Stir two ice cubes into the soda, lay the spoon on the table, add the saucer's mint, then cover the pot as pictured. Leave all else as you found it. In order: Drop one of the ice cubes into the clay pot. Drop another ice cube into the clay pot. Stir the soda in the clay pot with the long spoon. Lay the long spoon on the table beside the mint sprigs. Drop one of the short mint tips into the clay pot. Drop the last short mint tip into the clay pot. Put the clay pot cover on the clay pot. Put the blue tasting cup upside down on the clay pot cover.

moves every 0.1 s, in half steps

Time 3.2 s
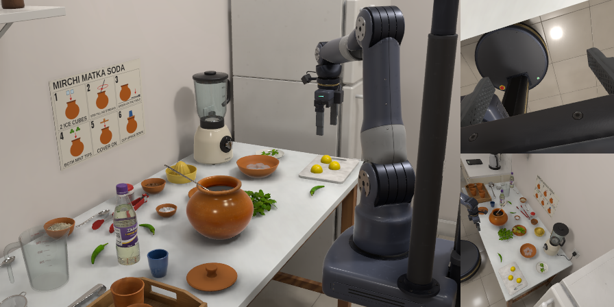C519 R573629661500600500550499587110e587543582

hold
B501498500
B502492500
B504483500
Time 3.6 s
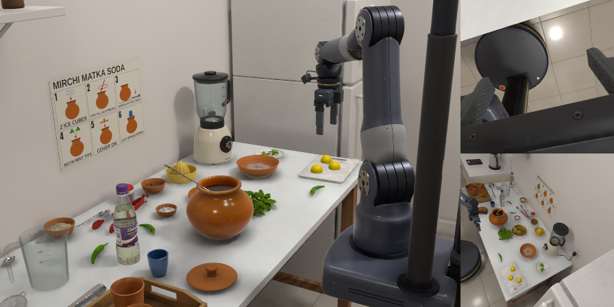C519 R574629663500600501550499587110e588543584

B506474500
B507466500
B509459500
B511452501
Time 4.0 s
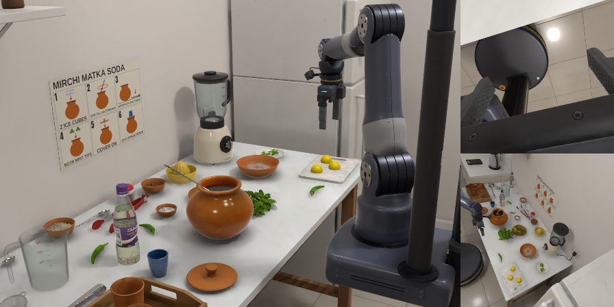C519 R578629678500600501550499587110e592543597

B513446501
B513442500
B514437500
B515434501
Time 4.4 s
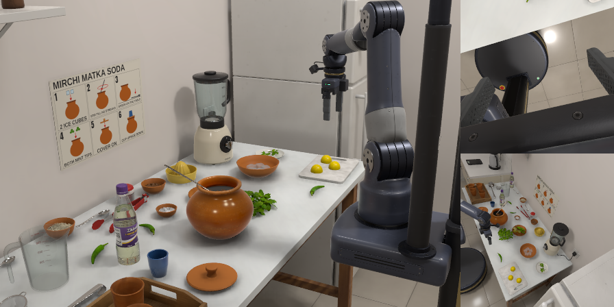C519 R586629704500600501550499587110e599543621

B516432501
R500500500 B516431500
B516431500
B515432501
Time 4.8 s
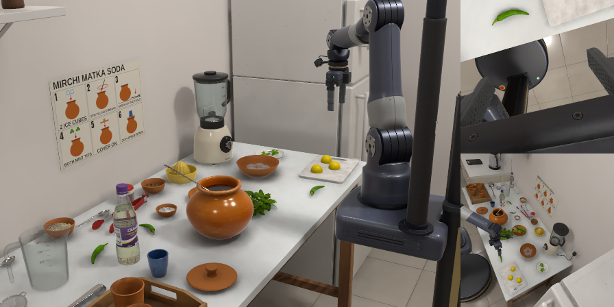C519 R594629733500600500550499587110e608543651

B515435501
B514439500
B513444500
B512448500
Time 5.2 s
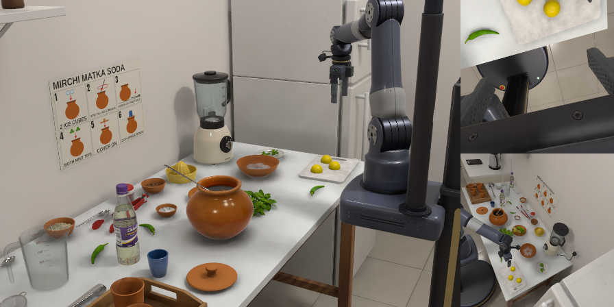C519 R602629759500600500550500587110e615543677

B510455500
B509462500
B507469501
B505477501
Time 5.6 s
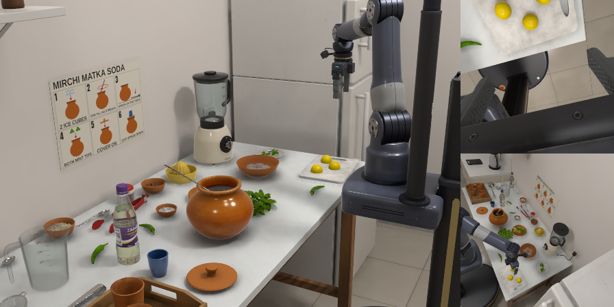C519 R606629774500600500549500587110e620543694

B503485500
B502493500
hold
hold
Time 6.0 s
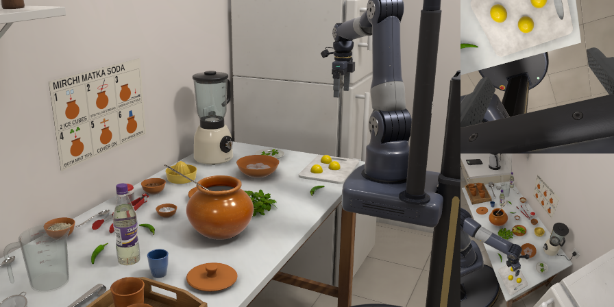C519 R607629777500600500549499587110e622543698

hold
hold
R471516499500500500460
R440534497500502500460
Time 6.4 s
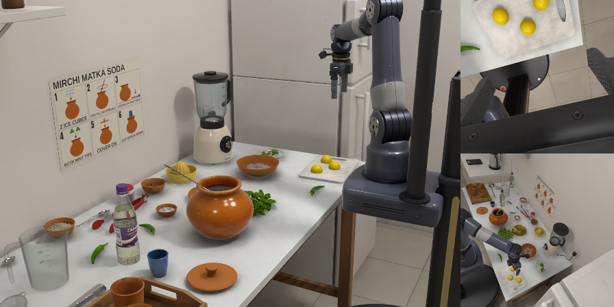C519 R603631777500600500550499587105e621543699

R414550497500502500460
R402556498500504500460
R394562497500504500460
R394562497501504502460
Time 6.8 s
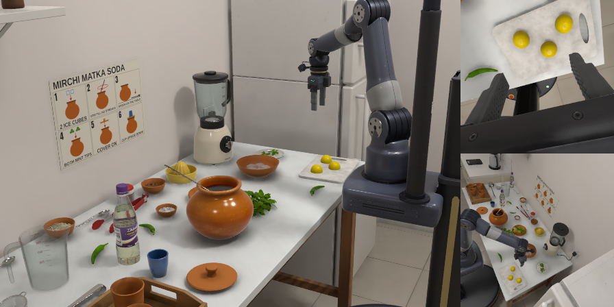C519 R582644776501600500552499585069e613546706

R394560495501504502466
R396558496501506502500
R396558494
R396558494498504501500
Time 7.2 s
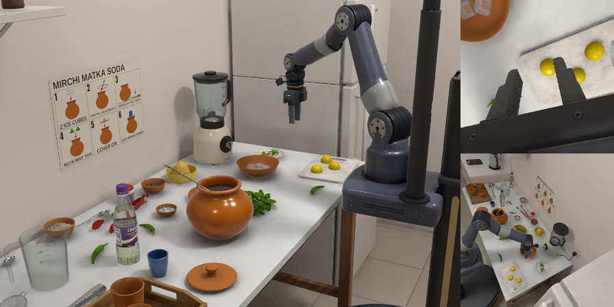C519 R559657775501600500555499584039e601552715

R394558495498506501500
R394558495501506502500
R395558492501504502500
R397556493501504502500
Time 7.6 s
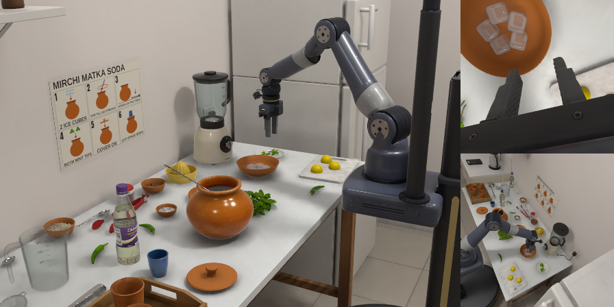C519 R536670774501600500558500582039e585563721

R402556494501504502500
R413554494
R432550494501502502500
R457544496
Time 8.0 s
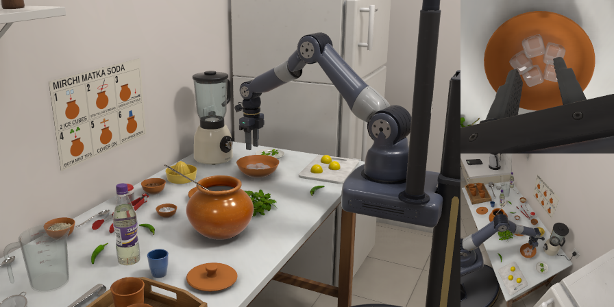C519 R518681773500600500560500580039e572576725

R480536498
R496530500
R501516502
R503506501
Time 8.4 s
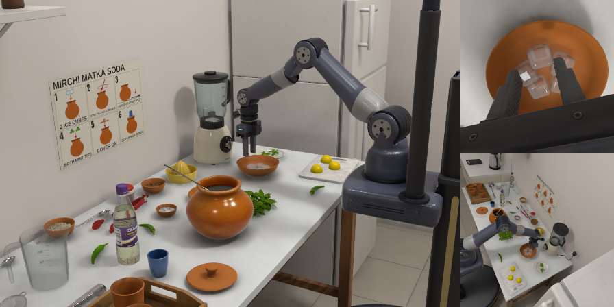C519 R517687773500600500560500580039e569580726

hold
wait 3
R504496498
hold
hold
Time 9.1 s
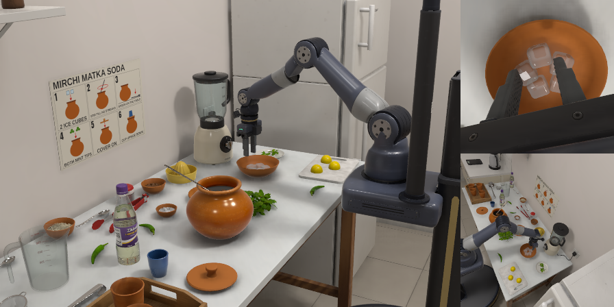C519 R517687773500600500560500580039e569580726

hold
R500522504
R498546510
R497550508
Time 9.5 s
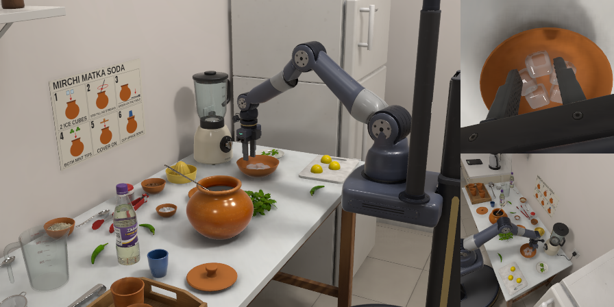C519 R516693774500600500560500580039e567583728

R501542502
R502534499500500500500
R502528499
R502516499
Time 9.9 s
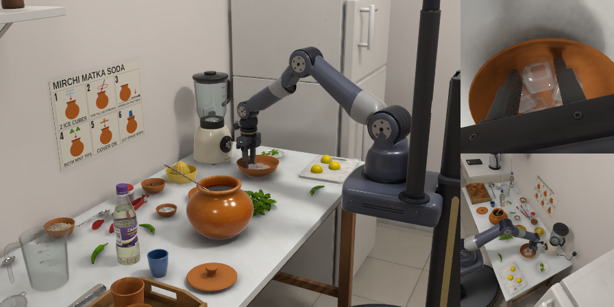C519 R516700774500600500560500580039e565588730

R502504499
hold
R500498500500500500487
hold
hold
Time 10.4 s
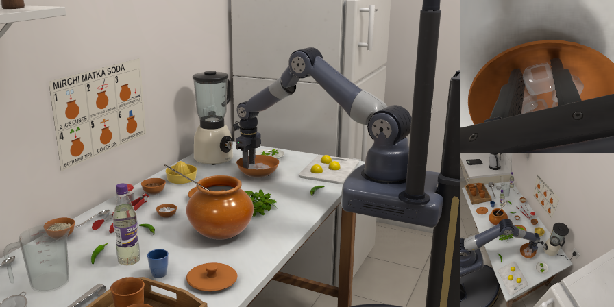C519 R516701774500600500560500580031e565589730

hold
hold
hold
R502470499
R501442497
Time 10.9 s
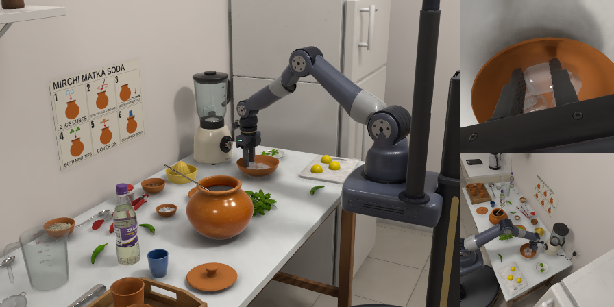C519 R516697774500600500560500580030e566588730

R502428495
R501434487
R495436457500502500500
R487438423500504500500
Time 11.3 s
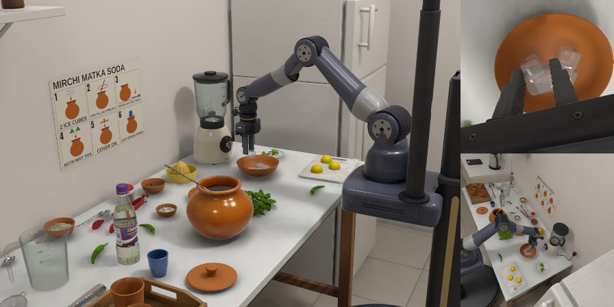C519 R515683768500600500560500580030e569578724

R482440401500504500500
R483444392499506498500
R482448386497506499500
R480452387498506501500
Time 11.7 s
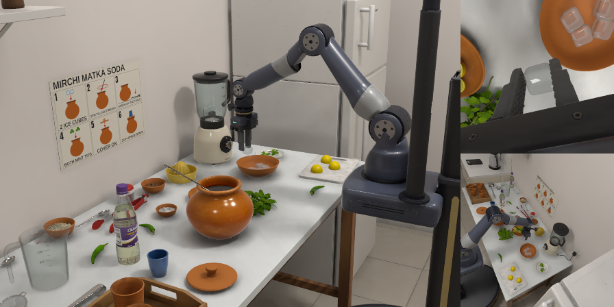C519 R511671745500600500564500577030e571567710

R480454387500506500500
R481456384500506500500
R481460384498508501500
R480462385498508501500
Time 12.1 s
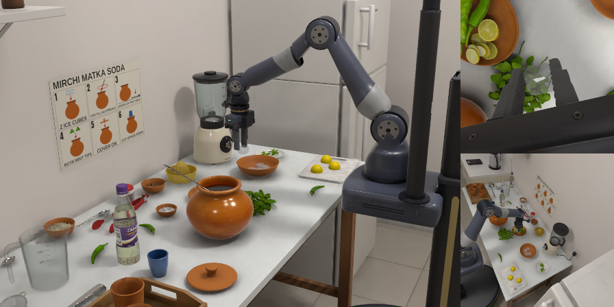C519 R506662720500600500568500573030e573559696

R479466383500508500500
R479470383500506500500
R478472381498506501500
R477472379498506501500
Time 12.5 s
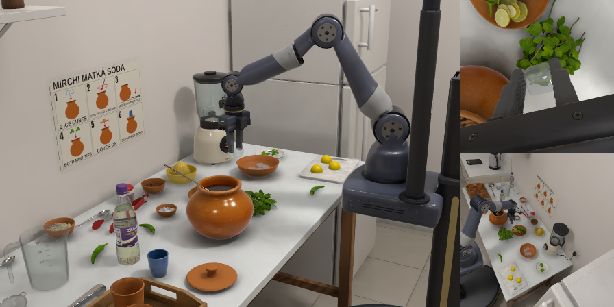C519 R501656694500600501571500570030e574556685

R478476381497506499500
R478480381498506501500
R477486379500506500500
R478490381500506500500
